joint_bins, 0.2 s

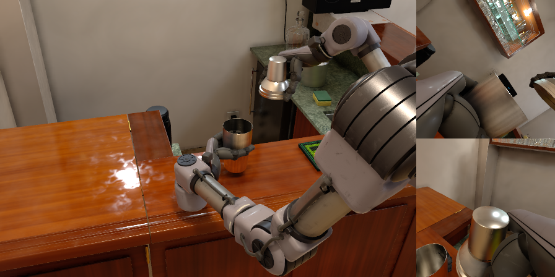R joints 22 9 108 -152 87 -158, 548 -113 227, 4 46 -89, 100 -6 2, 76, tips 16 2 125, 25 93 126, 5 93 125, -12 43 56, -28 40 51. L joints 19 -2 68 92 -63 -4, 546 -11 101, -19 -98 4, -98 19 -1, 48, tips 15 -15 124, 23 -79 125, 5 -76 125, -13 -76 122, -35 -82 109. Torso joints 733. Base. Camera -166 617 757, 67 -48 -57, -58 -81 1

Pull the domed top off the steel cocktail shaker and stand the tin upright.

115 142 125 133 113 126 162 128 128 128 128 128 128 128 128 128 128 128 128 128 128 128 128 129 126 130 128 125 88 128 128 128 128 128 128 128 128 128 128 128 128 128 128 128 128 128 128 128
